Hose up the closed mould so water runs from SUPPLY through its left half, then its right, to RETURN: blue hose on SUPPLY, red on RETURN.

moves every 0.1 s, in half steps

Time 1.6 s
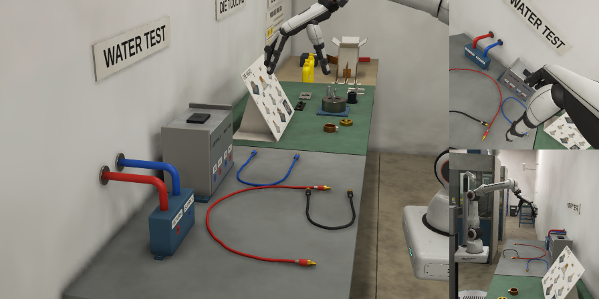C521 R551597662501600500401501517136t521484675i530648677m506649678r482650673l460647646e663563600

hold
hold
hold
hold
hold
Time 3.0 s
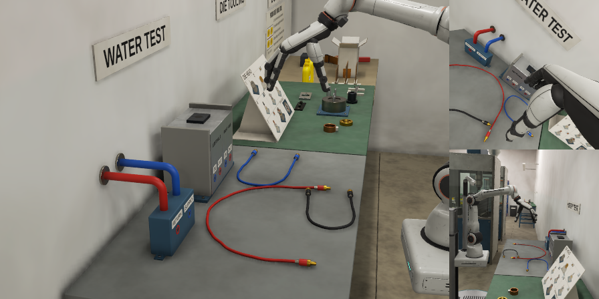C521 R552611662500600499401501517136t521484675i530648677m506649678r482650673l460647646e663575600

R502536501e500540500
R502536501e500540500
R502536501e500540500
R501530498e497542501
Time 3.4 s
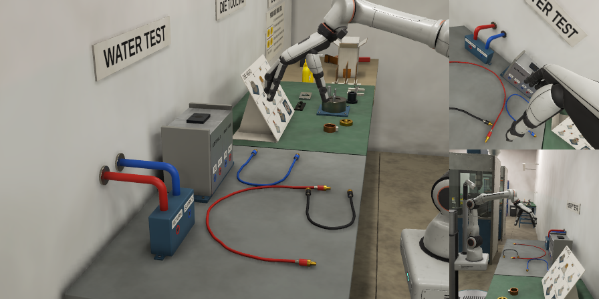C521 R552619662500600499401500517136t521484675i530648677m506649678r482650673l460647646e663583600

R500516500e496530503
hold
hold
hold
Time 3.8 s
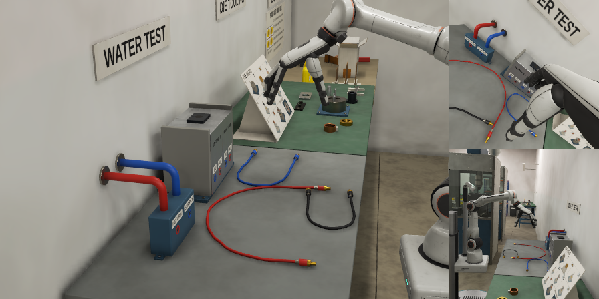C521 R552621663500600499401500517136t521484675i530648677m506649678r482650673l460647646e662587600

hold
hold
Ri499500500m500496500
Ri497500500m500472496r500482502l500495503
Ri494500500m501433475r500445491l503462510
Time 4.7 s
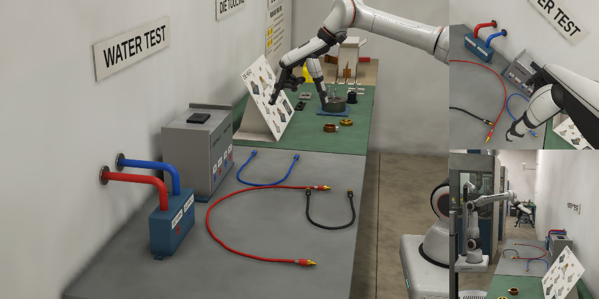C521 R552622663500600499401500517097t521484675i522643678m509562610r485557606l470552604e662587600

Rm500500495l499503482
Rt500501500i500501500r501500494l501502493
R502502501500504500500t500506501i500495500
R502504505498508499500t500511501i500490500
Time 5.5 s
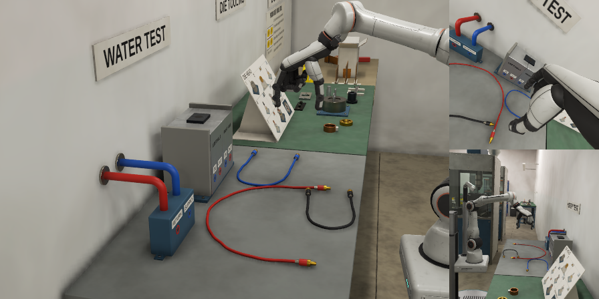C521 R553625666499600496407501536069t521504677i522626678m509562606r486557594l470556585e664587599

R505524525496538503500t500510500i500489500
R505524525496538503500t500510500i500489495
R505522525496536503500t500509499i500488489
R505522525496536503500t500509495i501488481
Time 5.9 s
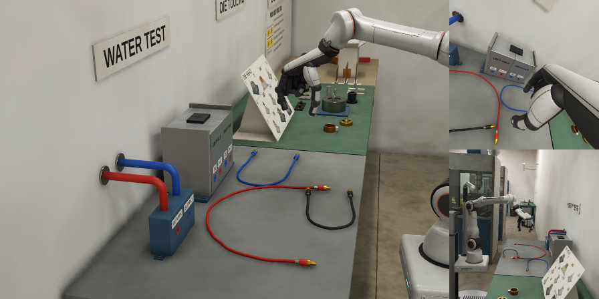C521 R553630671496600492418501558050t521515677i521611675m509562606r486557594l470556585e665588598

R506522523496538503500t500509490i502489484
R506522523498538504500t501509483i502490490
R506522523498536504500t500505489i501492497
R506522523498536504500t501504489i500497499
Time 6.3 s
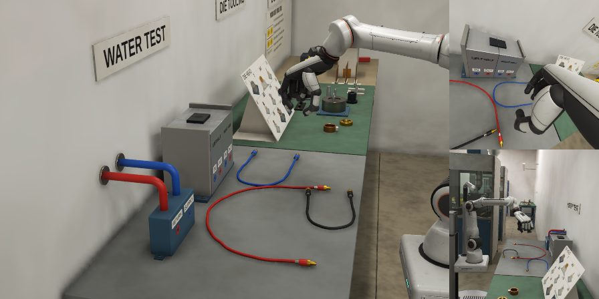C521 R554635676491599491438502578030t522528663i524597657m509562605r486557594l470556585e666588598

R506524523497536505500t502508494i501497500
R506524523497538505500t502511495i500498500
R506522523498538504500t500503502i501494498m500500499r500500498l500500499
R506524523498538504500t499495501i500499500m501500500r500500499l500499500
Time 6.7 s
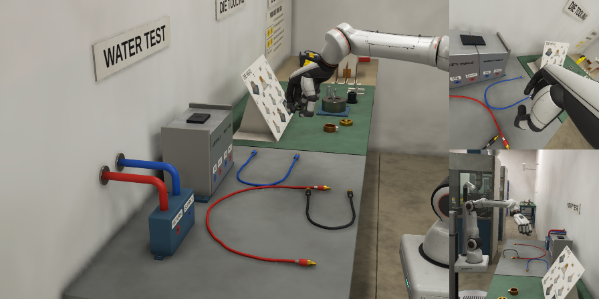C521 R555640681485599491462502592018t524538655i524593656m509562605r486557594l470556585e665588598

R506524523499538506500t500499499m500500501
R507524522500536504500t500501498i500499500m500500501l501500501
R507524522500536504500t502516494i502486494m500500497r500500498l501501498
R504524522500538504500t501505499i500501500m500501500r500500501l501500500
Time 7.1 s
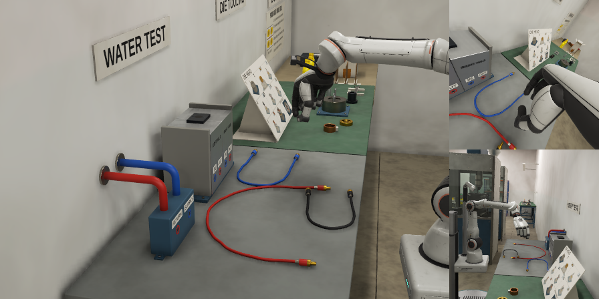C521 R556646687479598496492502600014t524539654i525588655m509562605r486557593l470556584e664587600

R504522522500538504500i499504502m500500501
R505522521500538504500l500500501
R506524523500538504500t500498501
R504524522502538505500
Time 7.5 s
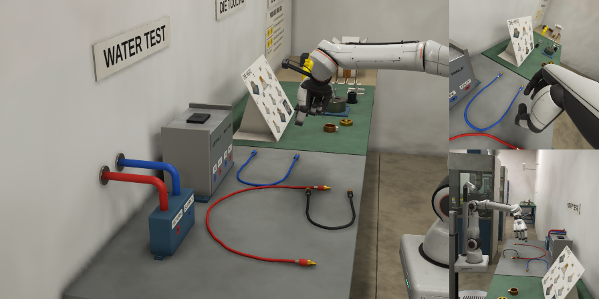C521 R557651692474597502521503598014t524541654i524592657m509562606r486557594l470555585e659587603

R503524520502536505500
R503522520502536505500
R505522521502536505500
R505524521503536504500
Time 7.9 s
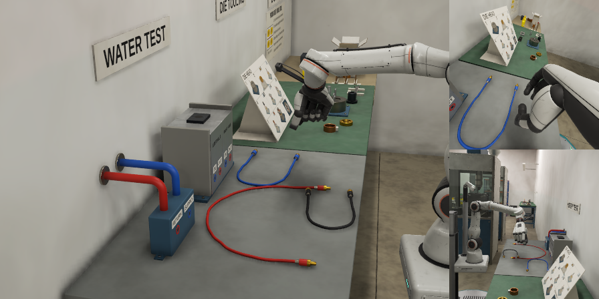C521 R557656697472595511546504589015t524540655i524592657m509562606r486557594l470556585e654587606

R505524521503538504500
R502524522503538504500
R502524522503536504500
R503524520503536504500
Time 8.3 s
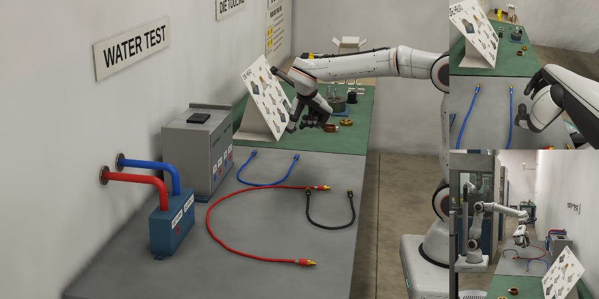C521 R558661703473594521569504572015t524540655i524592657m509562606r486557594l470556585e645588611

R503524520504538505500
R502524522504538505500
R502524522505536503500
R502522522505536503500
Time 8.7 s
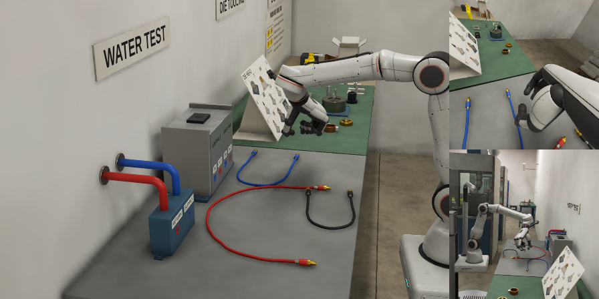C521 R558666708477592531586504550015t524540655i524592657m509562606r486557594l470556585e636591616

R501522519505536503500
R502524522504538502500
R502524522504538502500
R501524523506536501500
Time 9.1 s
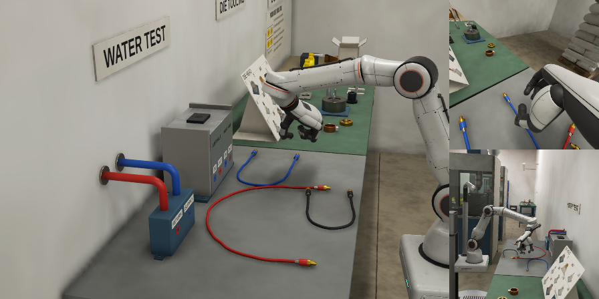C521 R559671713486591539597505524015t524540655i524592657m509562606r486557594l470556585e625595623

R502524522506536501500
R501526523506538501500
R500528525506538501500
R502534526506536501500
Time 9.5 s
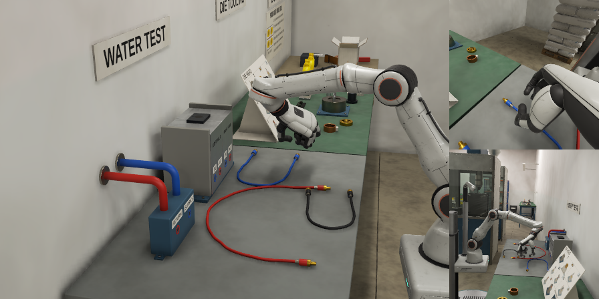C521 R560676717496589546600505500015t524540655i524592657m509562606r486557594l470556585e614603631

R503540529504534500500
R504548531504532500500
R501548528504524500500
R504542522504516500500
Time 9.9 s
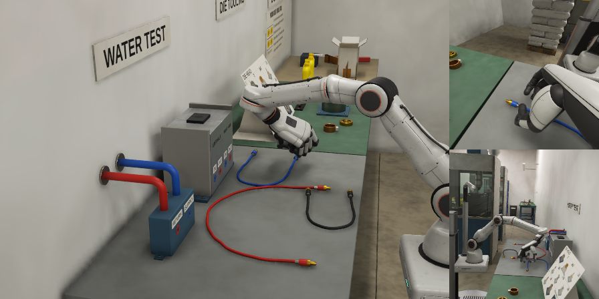C521 R560687725509587548596505473015t524540655i524592657m509562606r486557594l470556585e605614640

R504526514502508501500
R502514505502504501500
R499502502
R500500500
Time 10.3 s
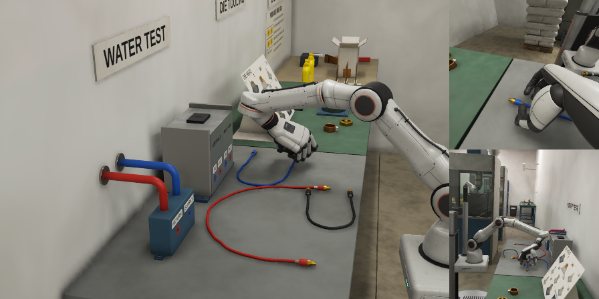C521 R561691727512586549595505469015t524540655i524592657m509562606r486557594l470556585e603617643

hold
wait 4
R504498497
hold
R504496497
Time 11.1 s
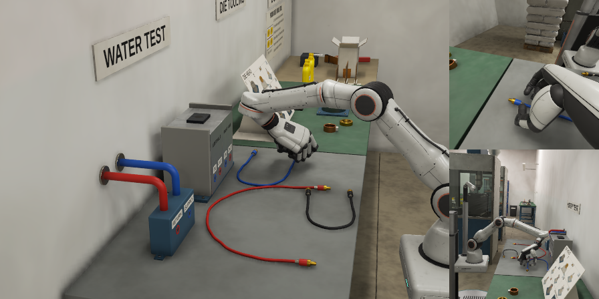C521 R561691727511586549595505469015t524540655i524592657m509562606r486557594l470556585e604617642

hold
hold
hold
R502500501
R503502504498500499500
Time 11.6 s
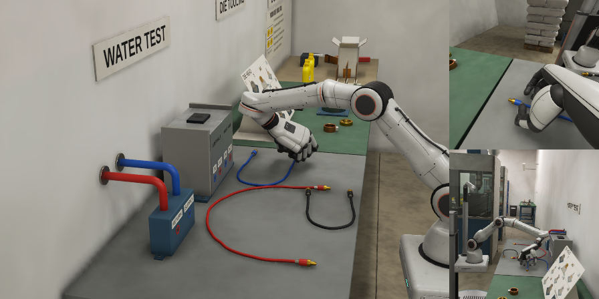C521 R561691727511586549595505469015t524540655i524592657m509562606r486557594l470556585e604616642

R503504506499500497500
R505504507499500497500
R506506506499500497500
R505504507499500497500
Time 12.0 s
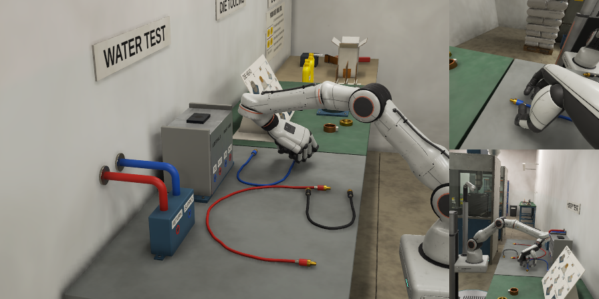C521 R562692728513587548595503469015t524540655i524592657m509562606r486557594l470556585e603618644

R503506506499500497500
R503506506499500497500
R504508505
R504506505501500498500
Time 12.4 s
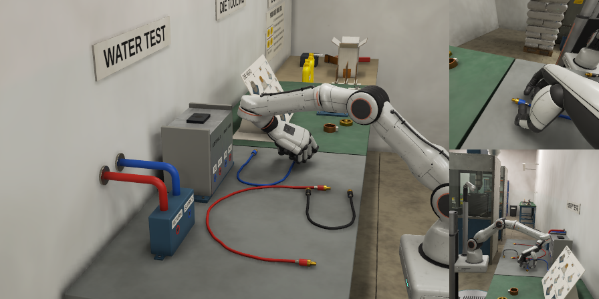C521 R562694730515587547595501469015t524540655i524592657m509562606r486557594l470556585e602620645

R504506502
R502508501
R503510499
R501510498
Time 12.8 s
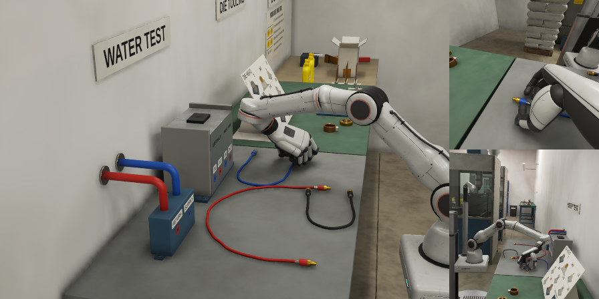C521 R563696731515587548595500469015t524540655i524592657m509562606r486557594l470556585e601621646

R501508498
R501508498498500499500
R501510498
R501510498
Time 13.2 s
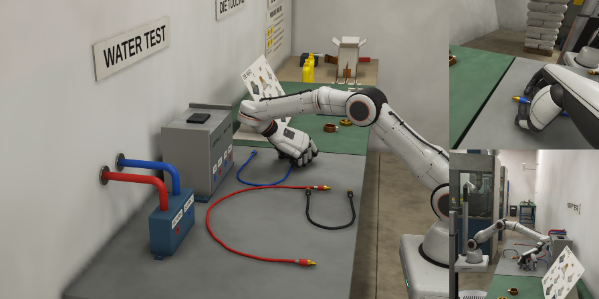C521 R563698730516587547595500469015t524540654i524592656m509562606r486557594l470556585e601622646

R501498498
Ri500501501
R503498499
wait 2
Ri499501500
Rt500505500i500495500
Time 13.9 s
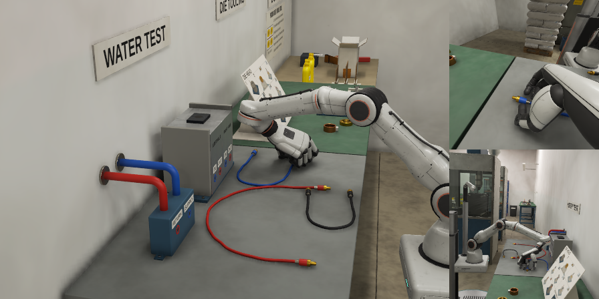C521 R563698730516587547595500469015t524540654i525592656m509562606r486557594l470556585e601622646

R503502499
hold
R501502498t500502500i501495500
hold
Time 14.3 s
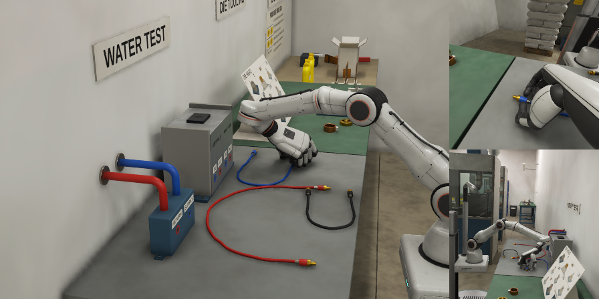C521 R563698730516587547595500469008t525545654i525587656m509561605r486557594l470556585e601622646

Rt499502500i500495500
Rt499503500i500496500
Rt499503500i500496500
Rt499499500i500499500
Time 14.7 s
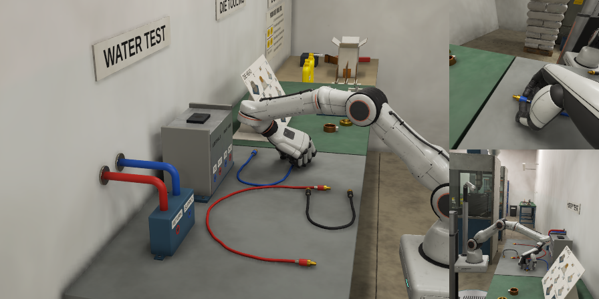C521 R563698730516587547595500469003t525547654i526582657m509561605r486557594l470556585e601622646

Rt500504498i501495497m500500498r500500498l500500499
Rt501511495i502490494m500500495r500500496l500500496
R502498496500498500500t502516493i503486492r500500496l501501496
R503490495500494500500m500500495r500500496l501501496
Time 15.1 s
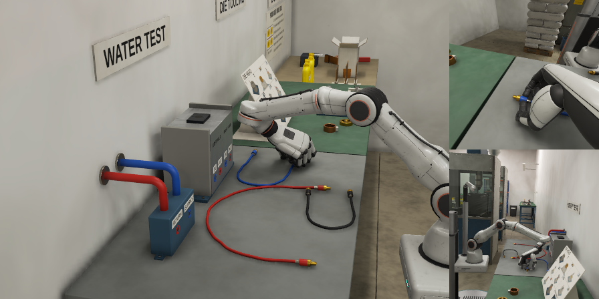C521 R563698730515587547595500469001t525548653i526580655m509562602r486557591l470556582e601621646

R502474488501486503500t501514495i502487494m500500495r500500496l501501496
R501452478501474503500t501511497i501490496r500500496
R499442459501468503500t501512496i502488495m500500496r499501496l500501497
R494442435499466502500t502514494i503486493m500500496r499501496l500501497
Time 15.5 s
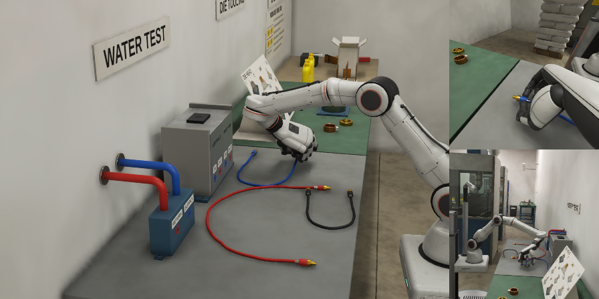C521 R562690726506587549599502486001t524549654i526581656m509562596r486557586l470557577e608610638

R491448416499468502500t502515493m500500496r500501496l500501497
R487454405499472502500m500501496r500501496l500501497
R486460402500474500500i502486492m500501497
R487460400498474499500m500502498r499502498l500501498
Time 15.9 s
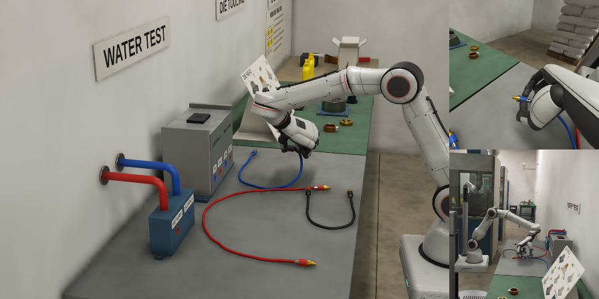C521 R558680706493587549600503509001t524549654i527580656m509563591r486558581l469559573e620598623

R488464399497474501500
R488470399497476501500
R487478396497476501500m500500499r500502499
R489488397497478501500
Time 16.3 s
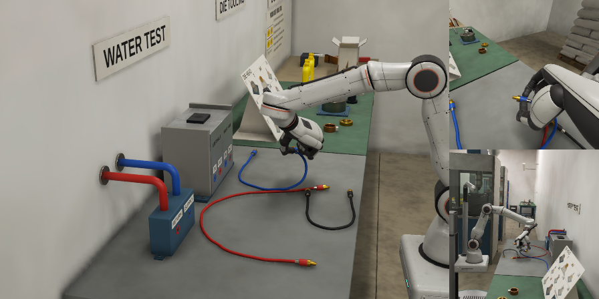C521 R555674684483587546596503529001t524549654i526580656m509564590r486560580l469559572e631591612

R489496392497478501500
R489502397498478499500
R488504394498478499500
R490504395497478501500
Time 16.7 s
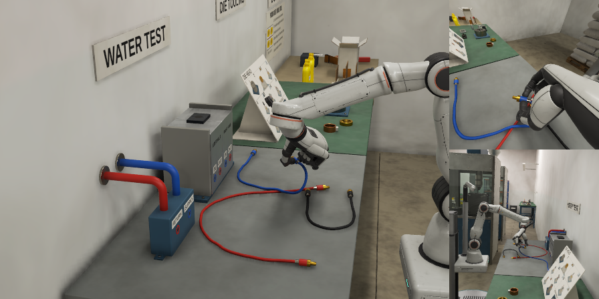C521 R552674661476587543590503544001t524549654i526580656m509564589r486561579l469559572e639589606

R491504393497478501500
R491504398497478501500
R489506397496478500500
R488504394496478500500
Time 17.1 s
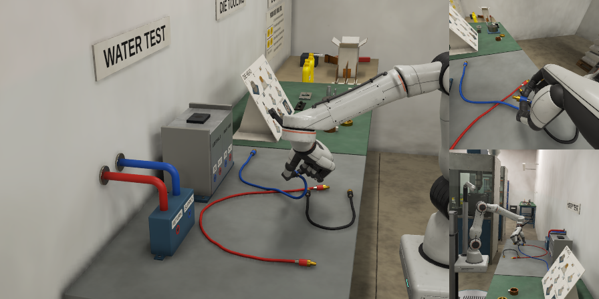C521 R550675637468587538581504559001t524549654i526580656m509564589r486561579l469559572e643588602

R490504395496478500500
R489506392496476500500t504515493
R488506394496476500500
R488504394497478501500
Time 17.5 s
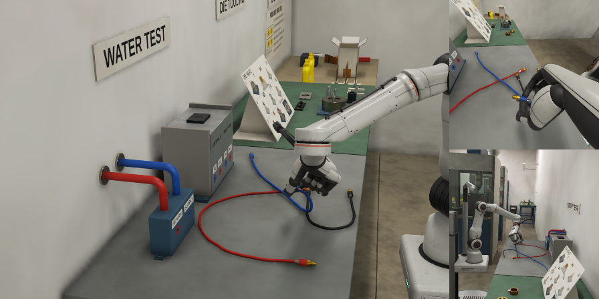C521 R547676613463587531570504571001t525549654i526580656m509564589r486561579l469559572e644588599

R489504397497478501500
R487504396496476500500
R486504398496476500500
R489504397496478500500
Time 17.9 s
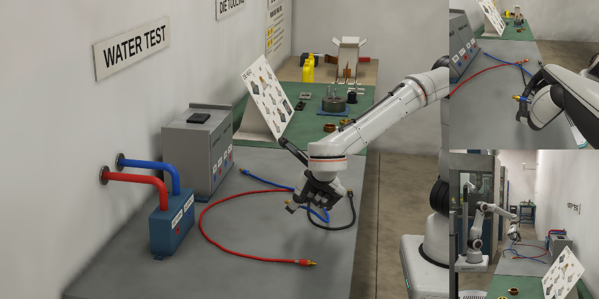C521 R545677590458588524557505582001t525549654i526580656m509564589r486561579l469559572e641589594

R480504401496478500500
R460508413497478501500
R434512445497480501500
R413514492497488501500
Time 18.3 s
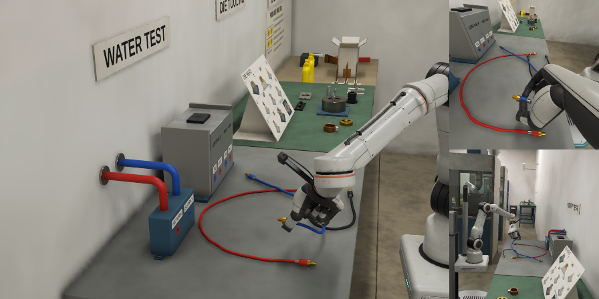C521 R537679571455588517544505590001t525549654i526580656m509564589r486561579l469559572e634592587

R402512532496494500500
R400512551
R405512556498498504500
R403512559
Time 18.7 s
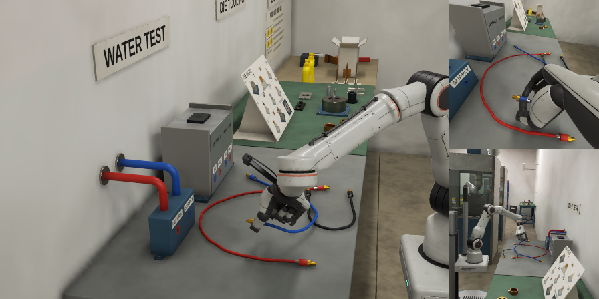C521 R516683579456588514542506591001t525549654i526580656m509564589r486561579l469559572e622596585

R403512559
R406512557499498502500
R414512552499490502500
R427510543498478504500
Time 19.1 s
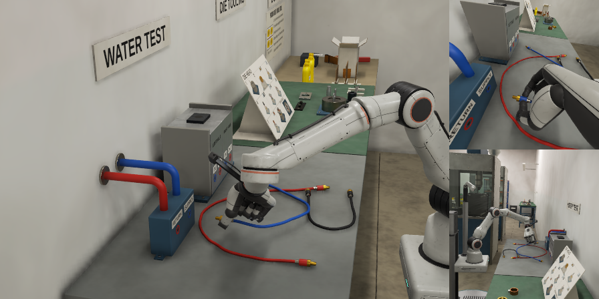C521 R496686589456589512539506592001t525549654i526580656m509564589r486561579l469559572e610603586

R442506533498474504500
R456500522498480504500
R469500515498490504500
R483498511
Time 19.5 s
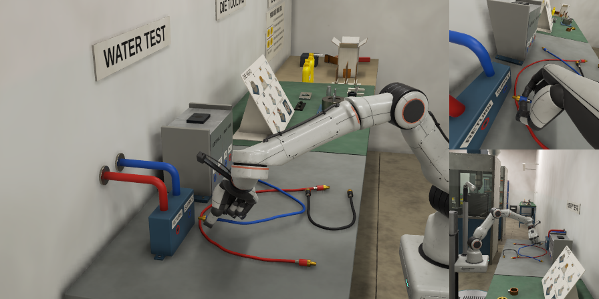C521 R486687593454588505525508596001t525549654i526580656m509564589r486561579l469559572e608604588

R494498508t504514494i502488494
Rt503509496i501492496m500501499
Rt502506498i500495498r499501499
hold
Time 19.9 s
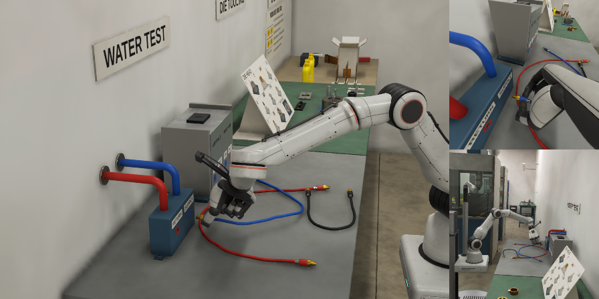C521 R485687594453588504525509596002t526549654i526581656m509564588r486561579l469559572e607604588

R501498503m500500501r500500499
Ri501494497
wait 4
R503496504
hold
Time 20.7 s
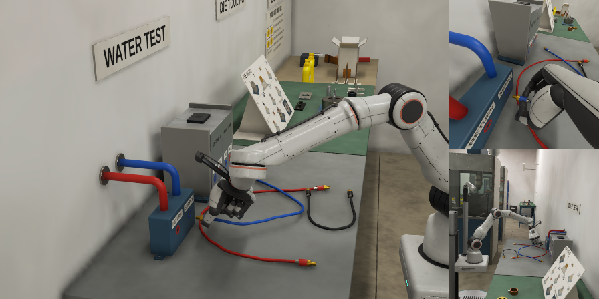C521 R485687594453588505525509596003t526549654i526581657m509565589r486561579l469559572e607604588

hold
hold
R494496511502498501500
R490494519501498503500
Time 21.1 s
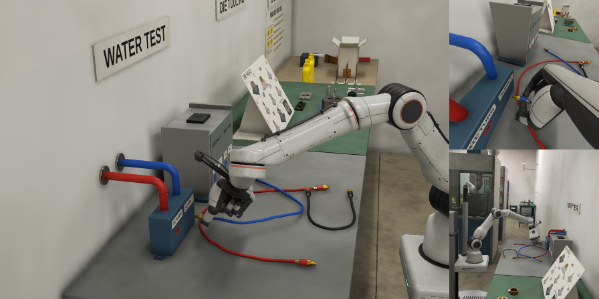C521 R484687595453588505524508597003t526549654i526581657m509565589r486561579l469559572e607604588

R484492521
R484492517501500503500
R485496510
R488498505
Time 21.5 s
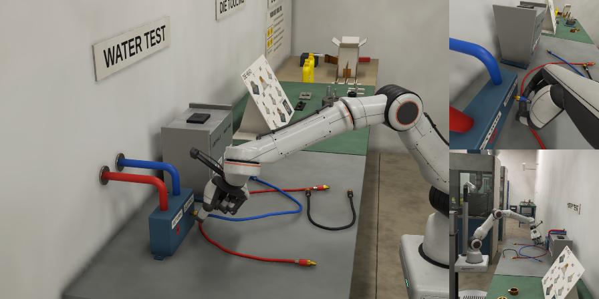C521 R480686598452587505524508597003t526549654i526581657m509565589r486561579l469559572e605606589

R492498502
R496498503499500502500
R498496504
Rt501508496i501492496
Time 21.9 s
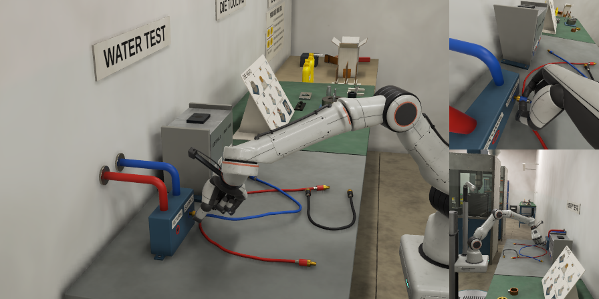C521 R479686598451587505524508597003t526549654i526581657m509565589r486561579l469559572e604606589

Rt502510496i502491495
Rt502511495i502489494
Rt503516493i503485492m500499501r500500501l501500501
R495496502500502500500t504525487i505476485r500499502
R489496503499504497500t505531482i507471480r500500501
